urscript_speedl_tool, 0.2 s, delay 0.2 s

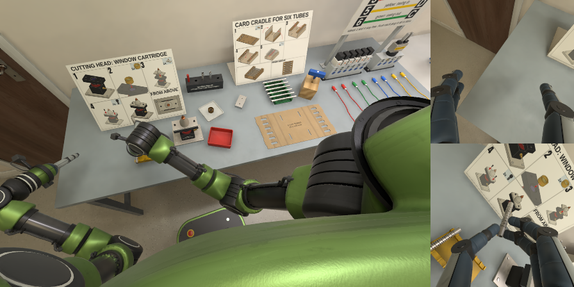R -310 617 373, -35 53 77, 39 -66 64, 8, tips 0 -13 146, 12 19 146, -12 7 144. L -593 633 220, -40 77 50, 77 -2 64, 126, tips 0 75 145, 12 -74 147, -12 -74 147. Base. Camera 755, 0 89 45, 100 0 0

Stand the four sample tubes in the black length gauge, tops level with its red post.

speedl(in_tool([-0.100, 0.141, 0.048, -0.12, 0.25, -1.23]), a=5) # right
rq_move(255) # right
set_thumb([0.000, 0.000, 0.000]) # right
set_index([0.000, 0.000, 0.000]) # right
set_middle([0.000, 0.000, 0.000]) # right
speedl(in_tool([0.000, 0.000, 0.000, 0.00, 0.00, 0.00]), a=5) # left
rq_move(0) # left
set_thumb([0.000, 0.000, 0.000]) # left
set_index([0.000, 0.000, 0.000]) # left
set_middle([0.000, 0.000, 0.000]) # left
set_base([0.000, 0.000, 0.00])
